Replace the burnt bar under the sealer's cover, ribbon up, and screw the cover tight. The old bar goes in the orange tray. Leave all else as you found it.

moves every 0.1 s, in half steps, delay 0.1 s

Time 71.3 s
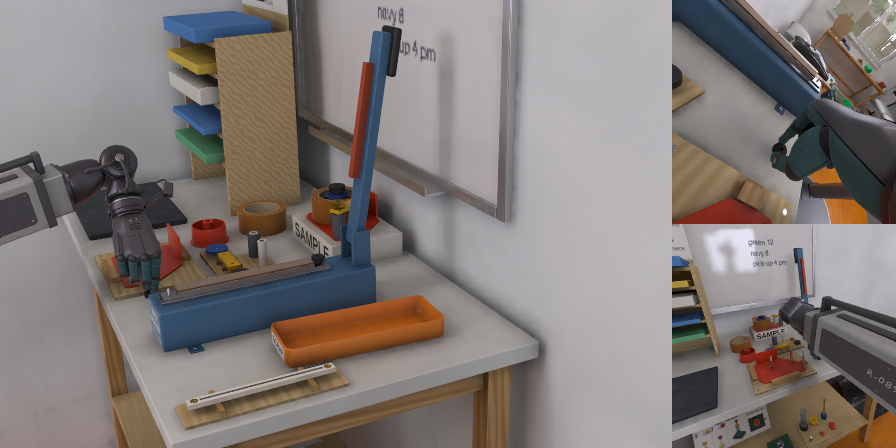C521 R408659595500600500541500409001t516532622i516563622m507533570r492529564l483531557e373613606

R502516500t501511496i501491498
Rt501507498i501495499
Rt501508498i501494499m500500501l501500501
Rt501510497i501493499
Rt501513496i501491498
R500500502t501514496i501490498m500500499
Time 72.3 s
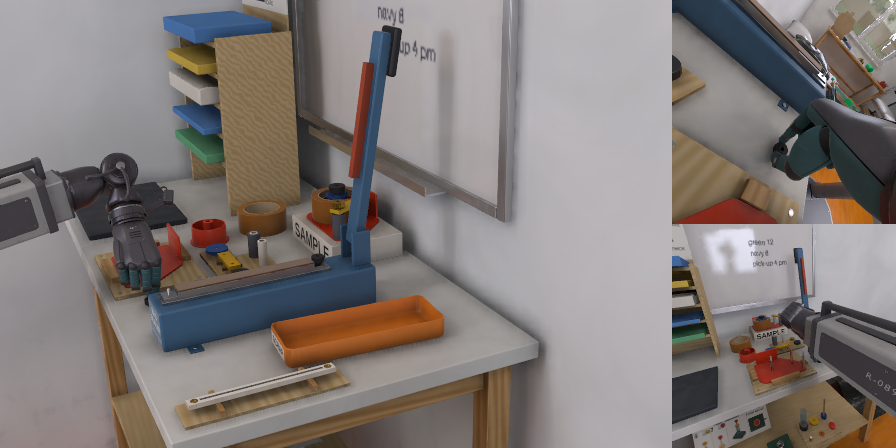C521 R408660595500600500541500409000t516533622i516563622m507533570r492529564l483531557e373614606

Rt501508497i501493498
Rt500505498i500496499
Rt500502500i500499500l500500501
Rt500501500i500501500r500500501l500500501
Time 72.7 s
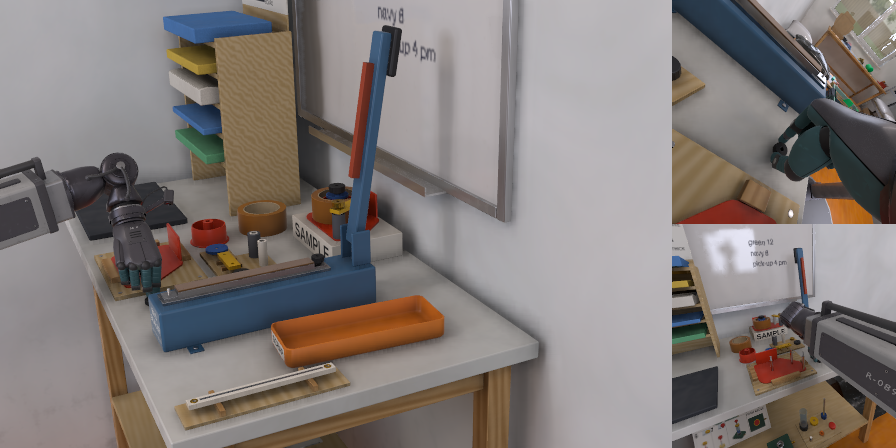C521 R408660595500600500541500409002t515532622i516564622m507533570r492529564l483531557e373614606

Rt501500500r501500500l501500500
Rt500500499i500501500r500500499l501500500
Rt500499500r500500499
Rt500497500i500503500
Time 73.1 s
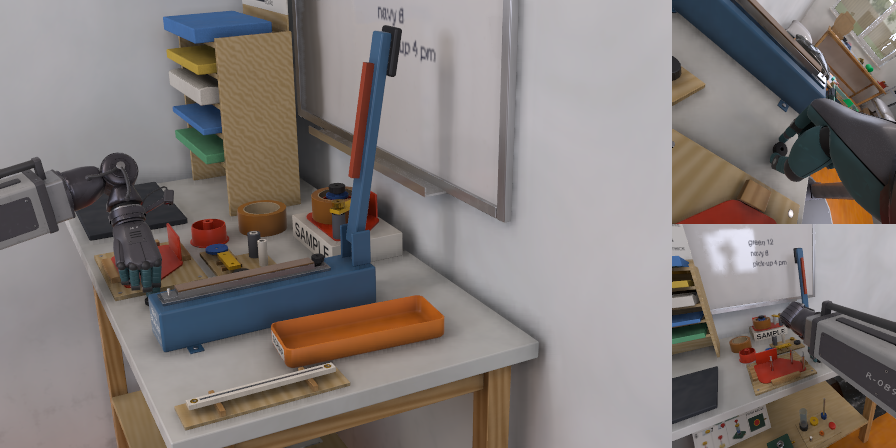C521 R408660595500600500541500409004t515530622i516565623m507533570r493529564l483530557e373614606

Rt500493500i500506500m500500504r499500503l500500502
Rt500492500i499507500m500500507r499501507l500500505
Rm499502511r499500505l500501510
Rm499502507r500499506l500501506
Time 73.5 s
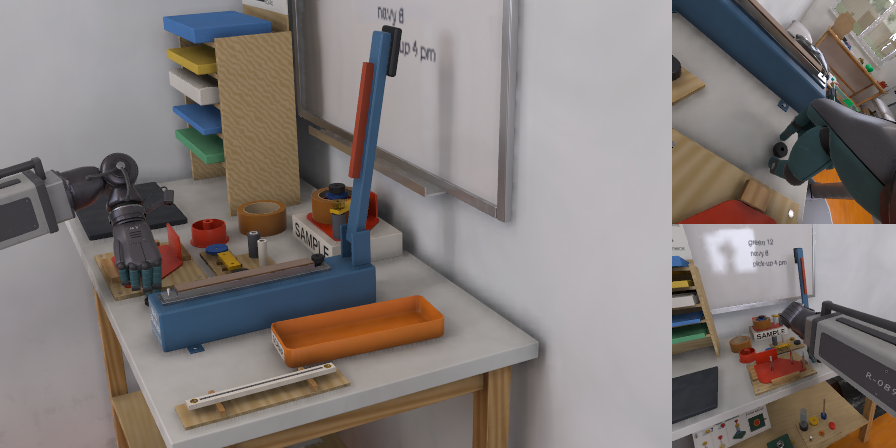C521 R408660595500600500541500409015t515523622i515572623m507533579r492530571l482531564e373614606

Rt500499500m500501505r500500505
R500498502m500501503r500500504l500501502
R500490502m500501503l500501502
R502480500m500501503r499502503l500501505
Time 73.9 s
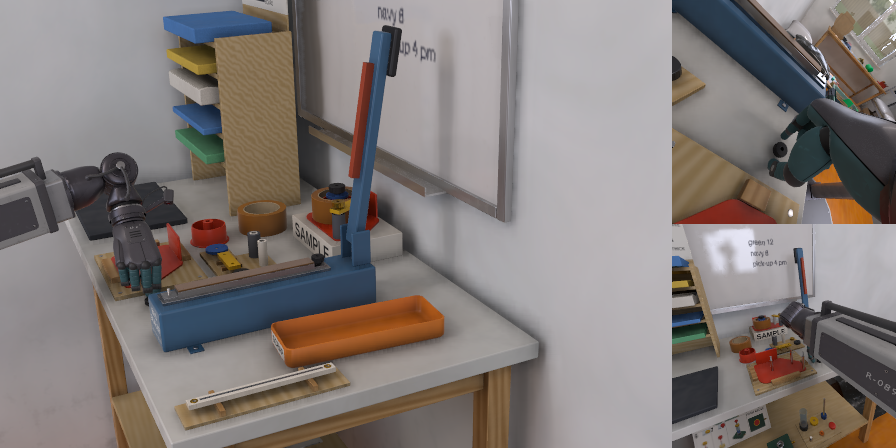C521 R408659596500600500541500409017t515522622i515573623m507535583r492529575l482532566e373613606

R502462500m500501503
R502442500m500501503l500501502
R502420502l500500502
R508406501
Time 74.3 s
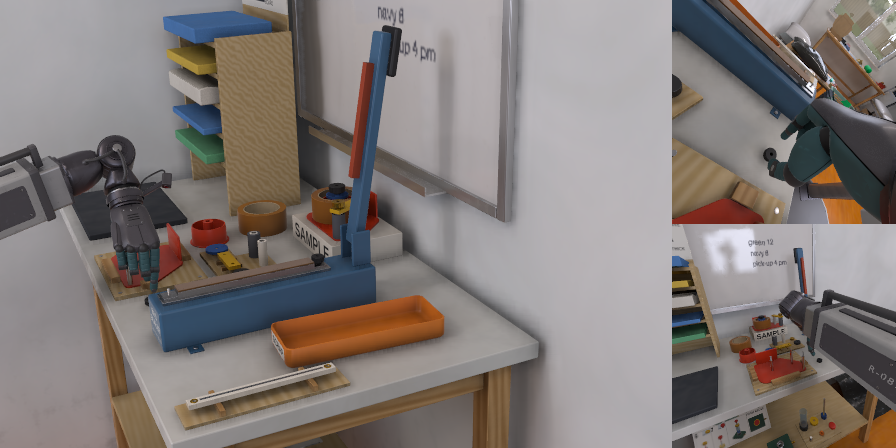C521 R408647595500600501541500409017t515522622i515573623m507536586r491531578l482532569e374603606

R534418498
R568440494
R594466492
R607488489
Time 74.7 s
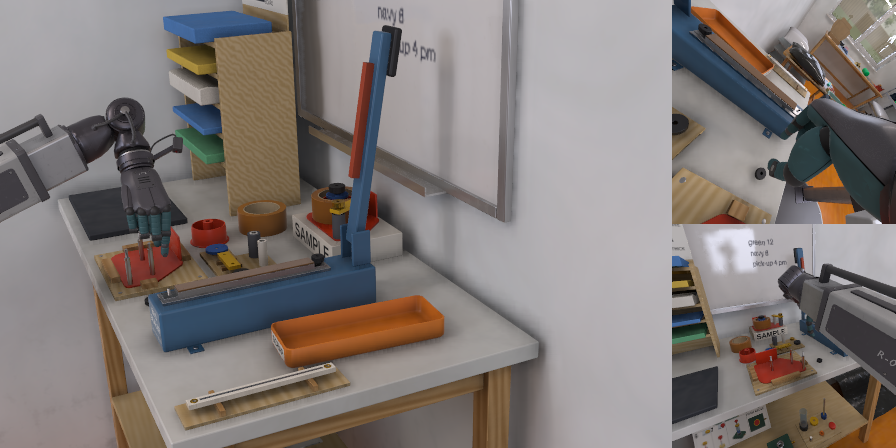C521 R423634594500600501541501409017t515522622i515573623m507536586r491531578l482532570e386592606

R611502488
R614502490
R612502490
R612502490
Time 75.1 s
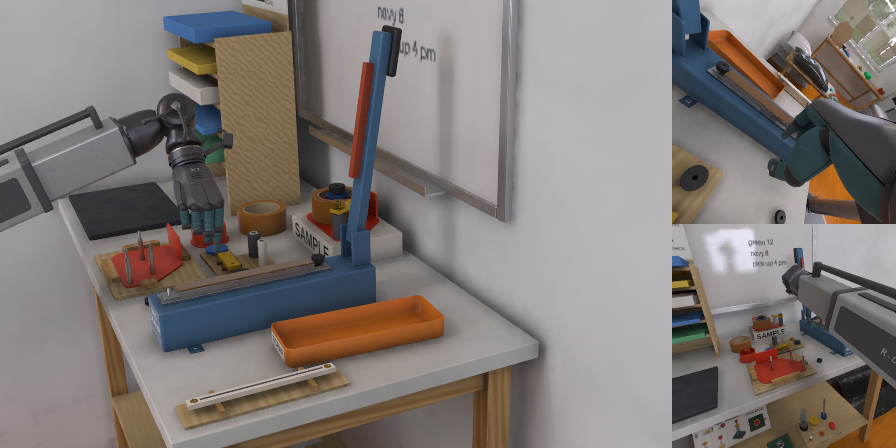C521 R444634592499600500541501409017t515522622i515573623m507536586r491531578l482532570e408590606

R612502490
R610502491
R609502489
R603504489
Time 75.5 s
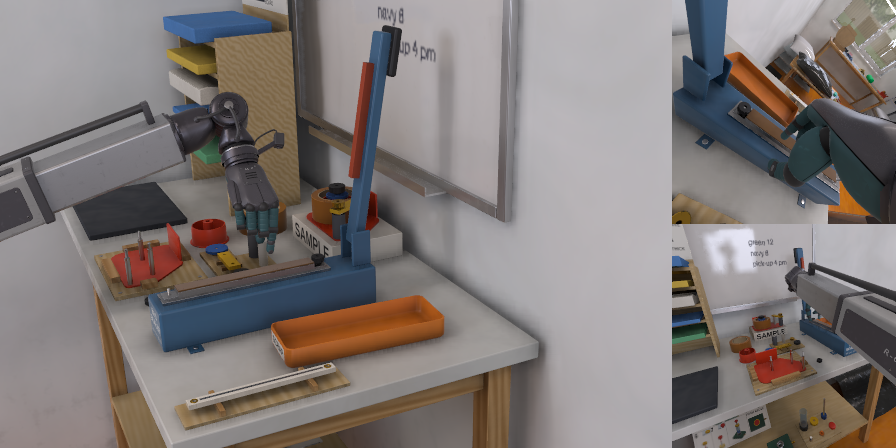C521 R467634590499600500541501409017t515522622i515573623m507536586r491531578l482532570e431590605

R588510493
R566520496
R538530497
R514534498
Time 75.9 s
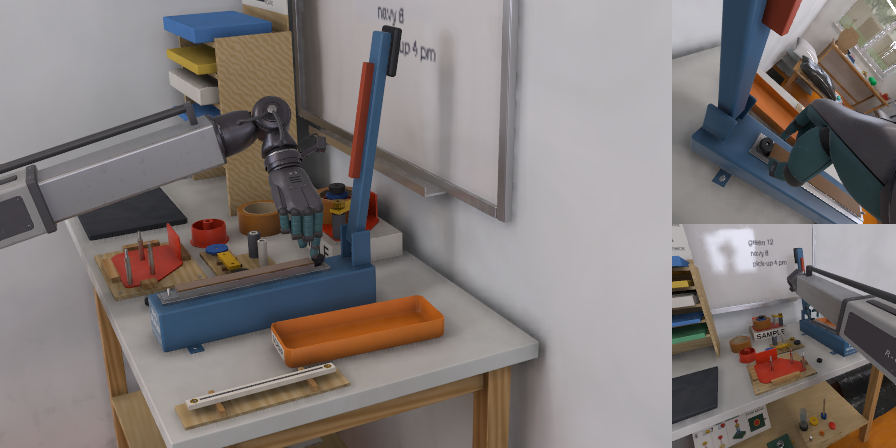C521 R482637588500600500541501409017t515522622i515573623m507536586r491531578l482532570e445593604

R502522500
hold
hold
hold
hold
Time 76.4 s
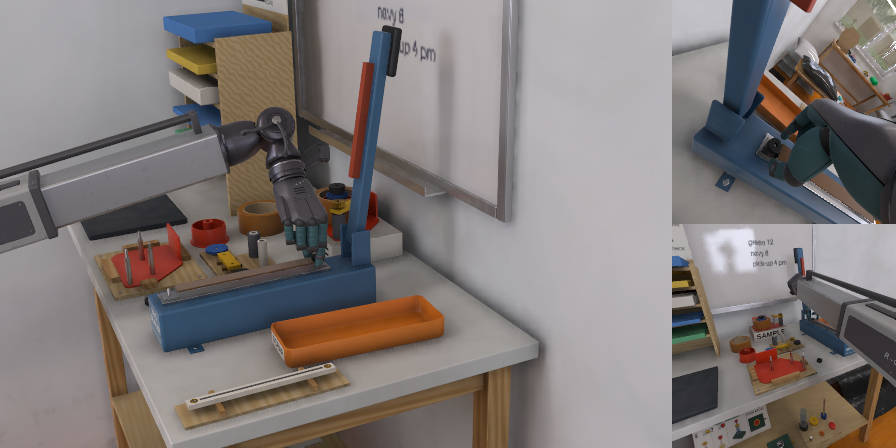C521 R482640588500600500541500409017t515522622i515573623m507536586r491531578l482532570e444595604

hold
R498500500
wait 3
Rt500504500i500499500
Ri500497500
hold
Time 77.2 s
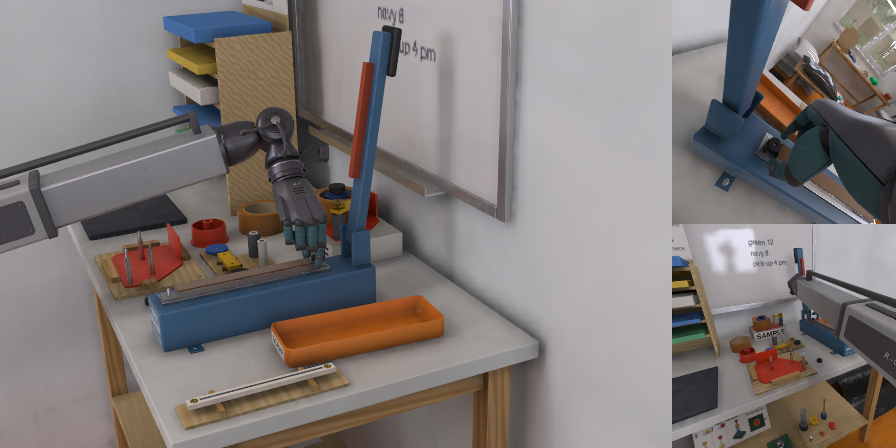C521 R482640588500600500541500409014t515525622i515572623m507536586r491531578l482532570e444595604

Rt500501500i500501500
Rt500506499i500497500m500500499r500499498l501500499
Rt499500500i500501500m500501500r500500499l501501500
Rt500501500i500499500
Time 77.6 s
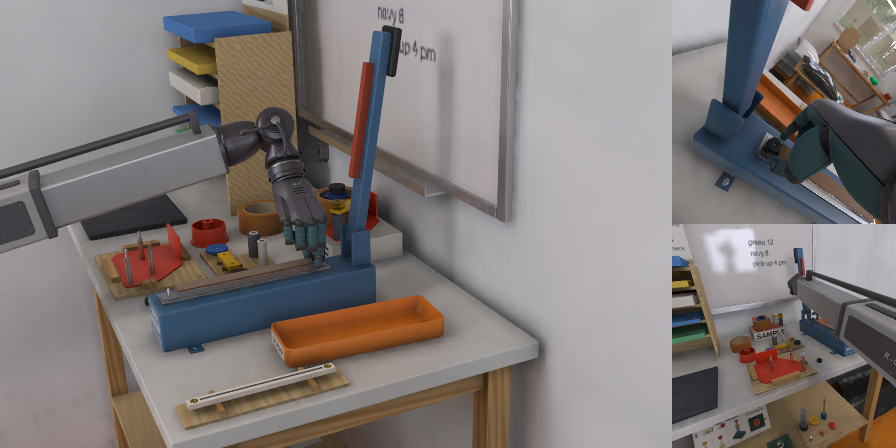C521 R482640588500600500541500409011t515527622i515570623m507536586r491531578l482532570e444595604

Rt500498500i500499500r500500501
R497500510i500499500l500500501
R489498528
R500498536498500500500r500500499
R529500537i500495500
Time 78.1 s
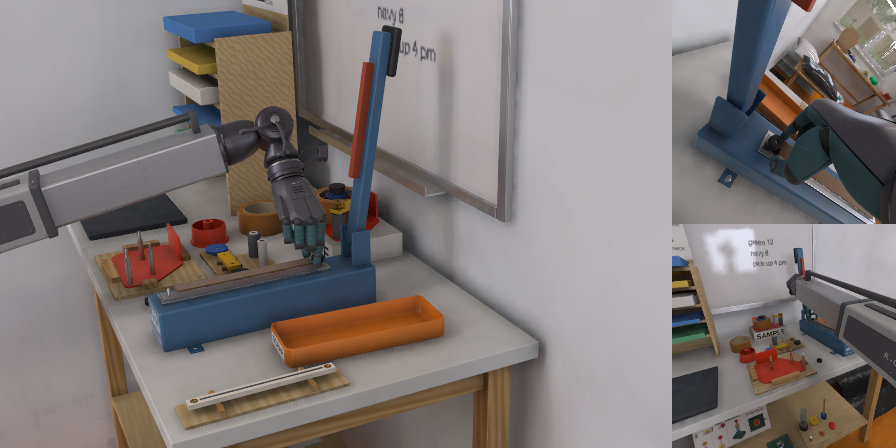C521 R481640591500600500541500409015t515526622i515576623m507537586r491531579l482532570e444595607

R546502512i500491500
R545500470i502487499
R515500446
R475500457i501500500
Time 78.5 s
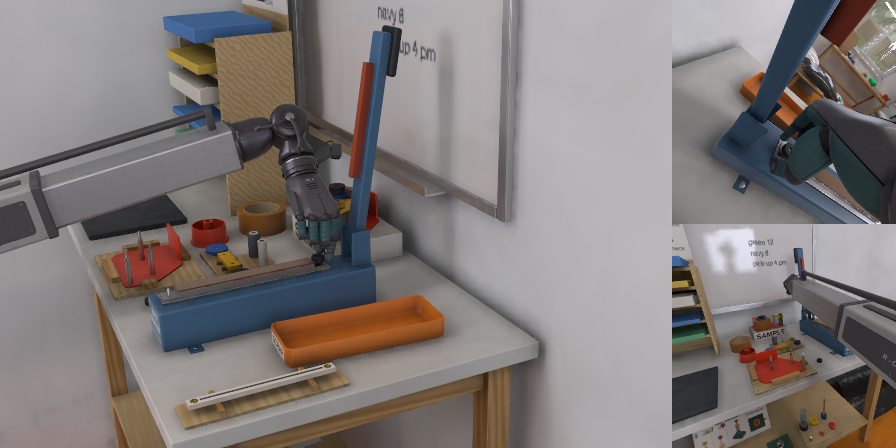C521 R489640589500600499541500409011t515526622i515567623m507537586r491531578l482532570e451595604

R453498494i500503500
R456498534i499503501
R484500552t494506499
R524500547t499502500
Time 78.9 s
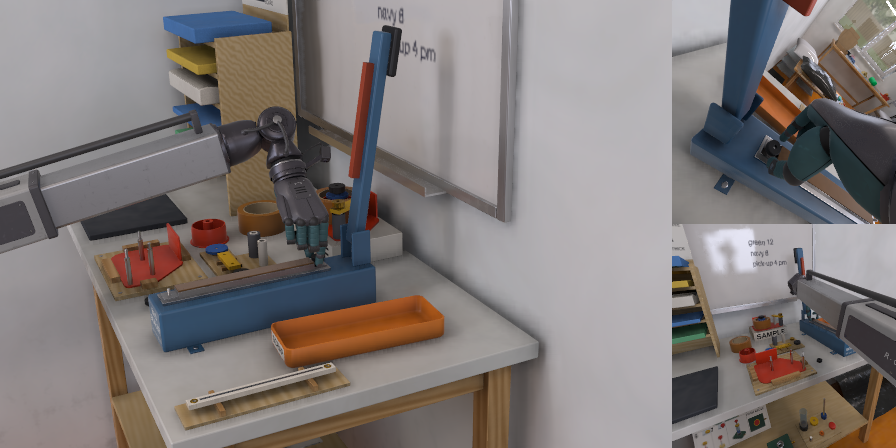C521 R481640591500600500541499409015t516525622i515572623m507537586r491531578l482532570e444595607

R544502515i501494500
R545502472i502489500
R518500447
R476500455i500499500
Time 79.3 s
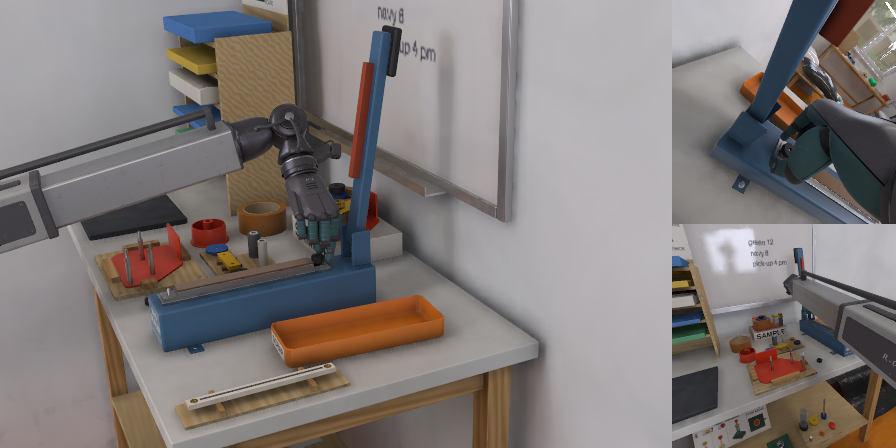C521 R488640588500600500541500409011t515526622i516568623m507537586r491531578l482532570e451595604

R453498492
R454498532t494503499
R482500553t494506499i500501500
R524500547t498502499
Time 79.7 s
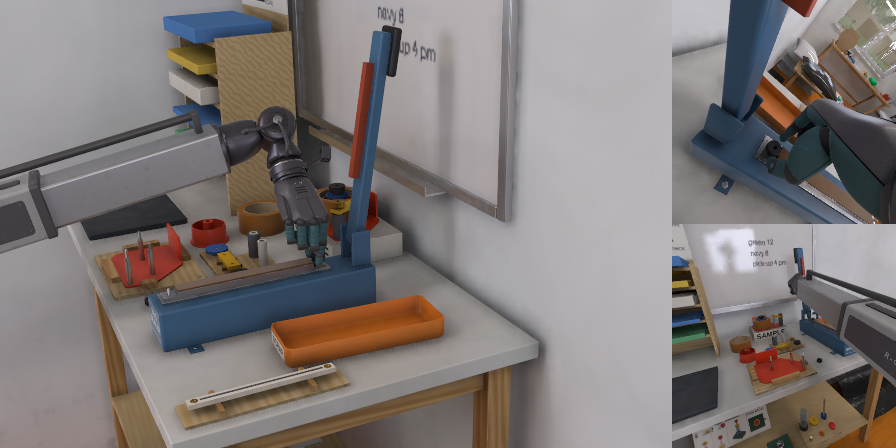C521 R481639591500600499541499409014t516526622i514573623m507537586r491531578l482532570e444595607

R546502516
R545502474i501490500
R518500447t500499500
R477500457i500499500
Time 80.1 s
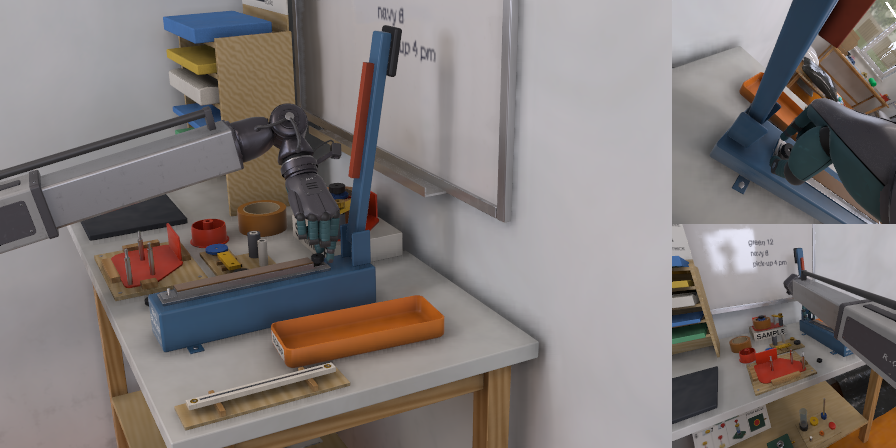C521 R488640589500600499541500409011t515527621i515569623m507537586r491531578l482532570e451595604

R453500492i500501500
R454500532t495504500
R482498553t495506499
R524498547t499502500
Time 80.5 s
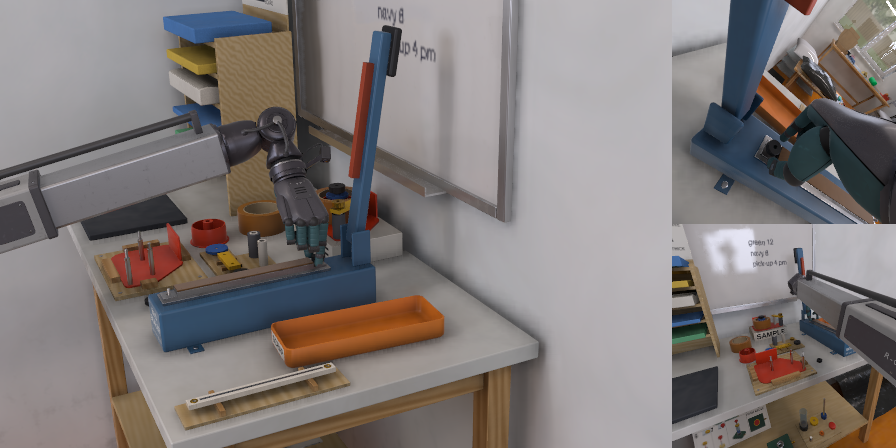C521 R481640590501600500541499409014t515525622i515571623m507537586r491531578l482532570e444595607

R546502516i501495500
R547502474i502490500
R518500447i501493499
R476498455i500499500
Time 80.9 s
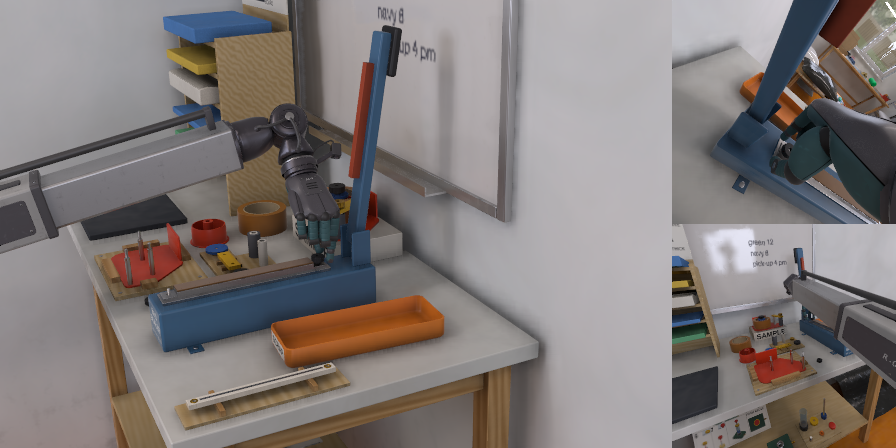C521 R489640589500600499541500409012t514526622i515569623m507537586r491531578l482532570e451595604

R458498483
R465500508t494504499
R480500519t494508498i500501500
Rt497505499
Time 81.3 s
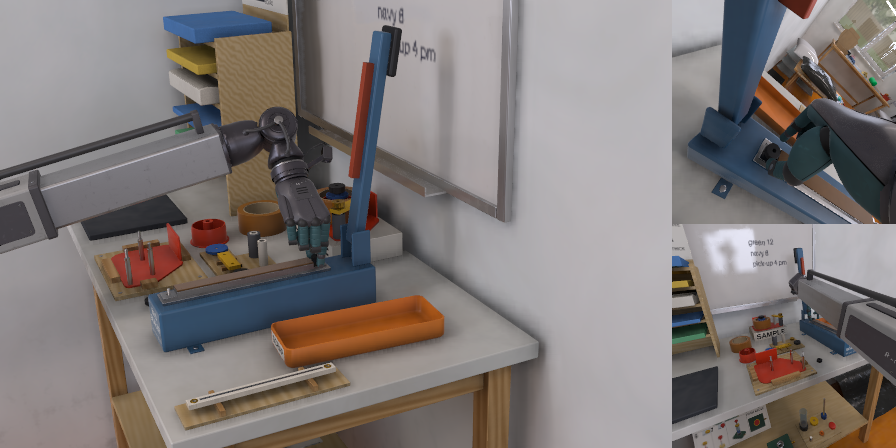C521 R482640588500600500541500409012t515526622i515569623m507537586r491531578l482532570e444595604

Rt499502500
R500500502t501499500
hold
hold
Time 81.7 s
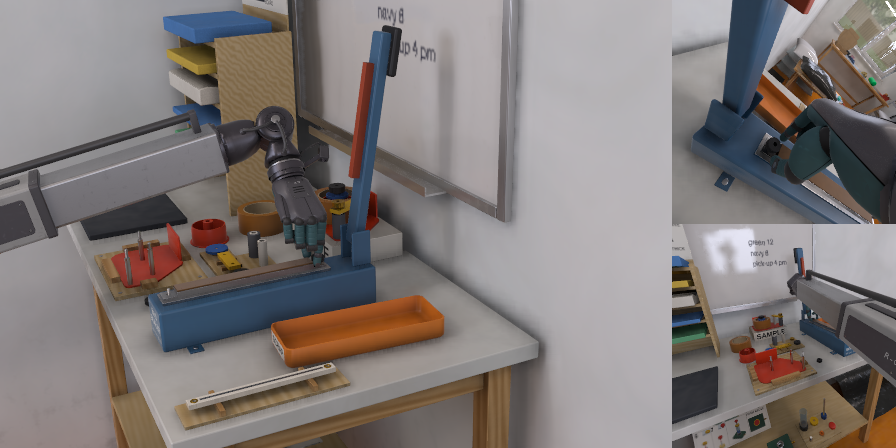C521 R481640588500600500541500409011t515527622i515569623m507537586r491531578l482532570e444595604

R494500517
R492500533
R515500536
R540502527
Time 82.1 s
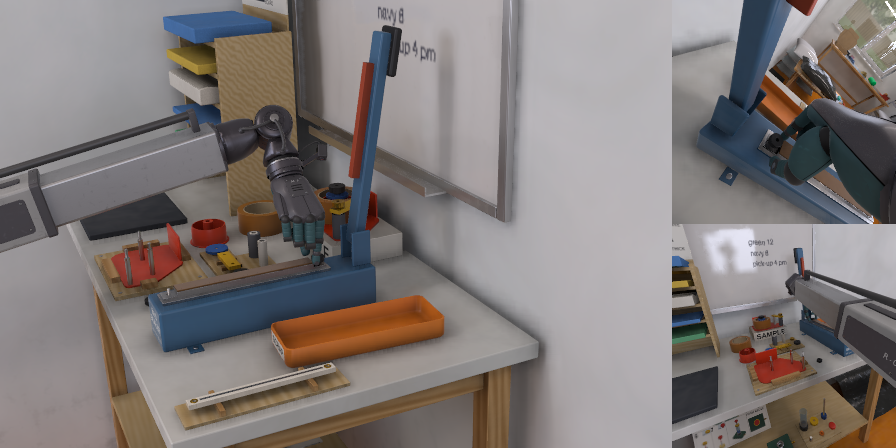C521 R481639592500600499541499409015t515526622i514575623m507537586r491531578l482532570e445595608

R548502494i501490499
R535500457i501489499
R498500448i500497500
R462500468i500501500
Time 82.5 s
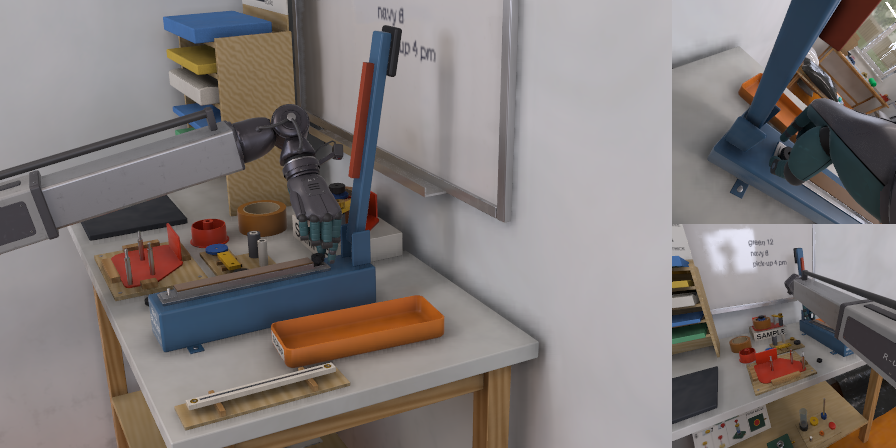C521 R488640588500600500541500409011t515526622i515567622m507537586r491531578l482532570e450595603

R451500512t497502500i500502500
R463498547t494506499
R503498554t497504500i500501500
R538500534t499501500
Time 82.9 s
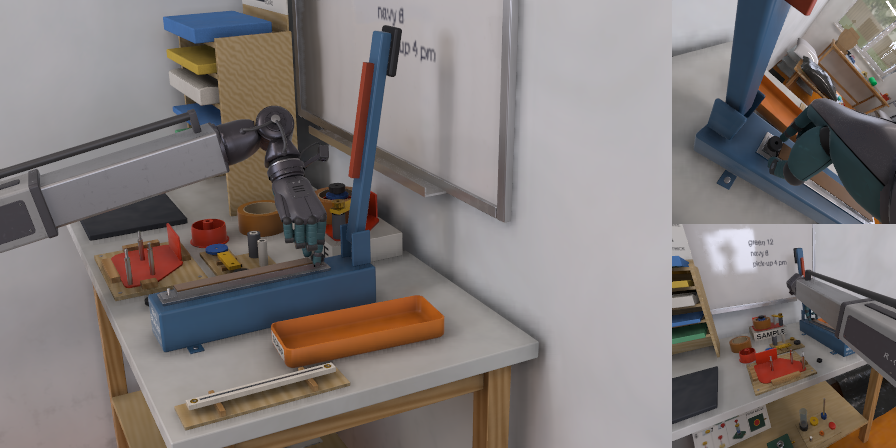C521 R482639592500600499540499409015t515526622i514576623m507537586r491531578l482532570e445595608

R548502494i502492500
R535502455i501490500
R498500448i500497500
R462498470i499500500
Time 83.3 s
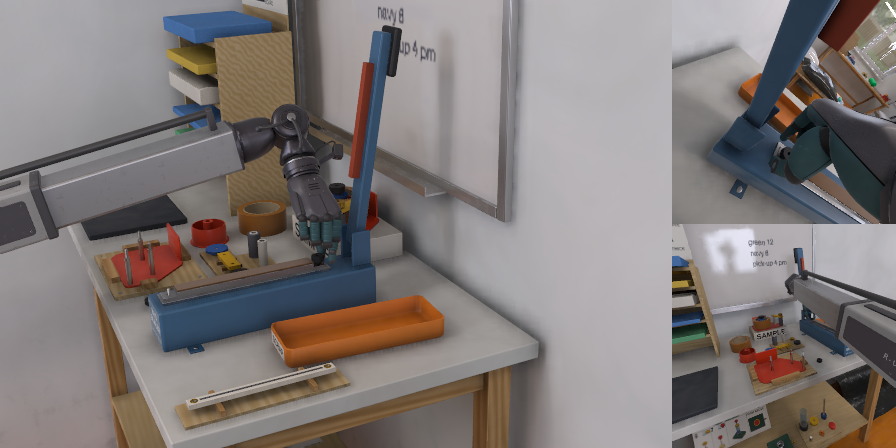C521 R488640588500600500541500409012t515526622i515568623m507537586r491531578l482532570e450595603

R451498514i500501500
R463498547t494506499i500501500
R503500554t497504499
R538502534t499501500
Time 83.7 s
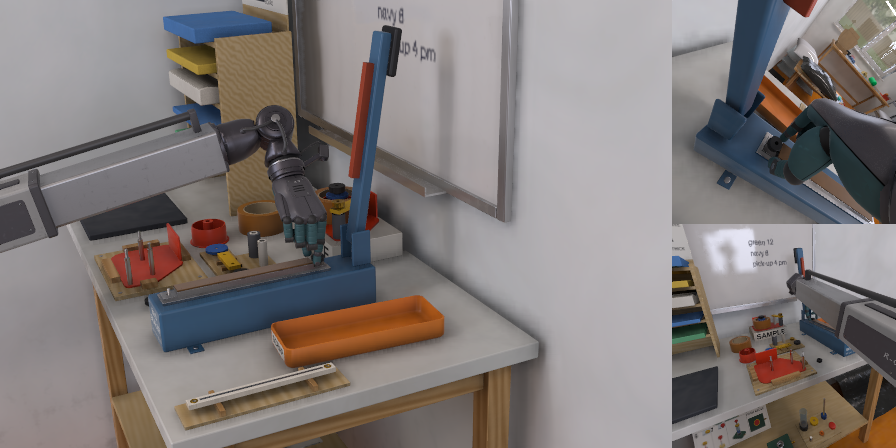C521 R482639592500600499540499409016t515526622i514577623m507537586r491531578l482532570e445595608

R550502494i501491500
R535500455t501500500i502489500
R496500448t501500500i501497500
R462500468i500501500
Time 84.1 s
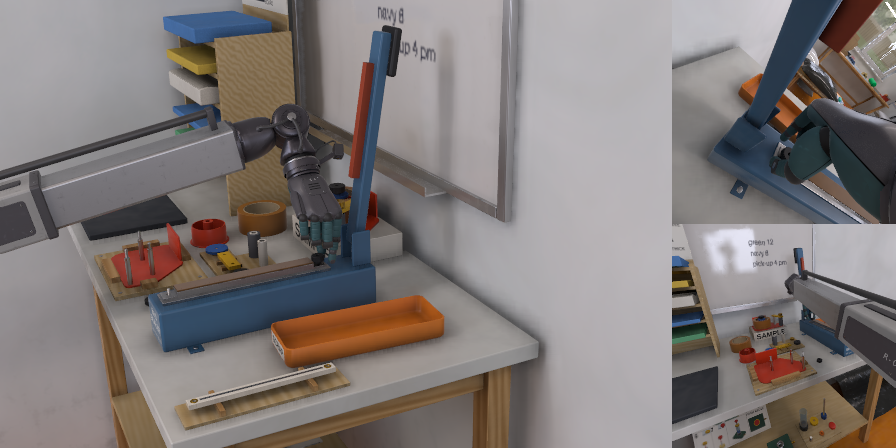C521 R488640587500600500541500409013t518524623i516567623m507537586r491531578l482532570e450595603

R451498512
R463498547t494505499
R503500554t497504499
R538502534t499501500i500499500
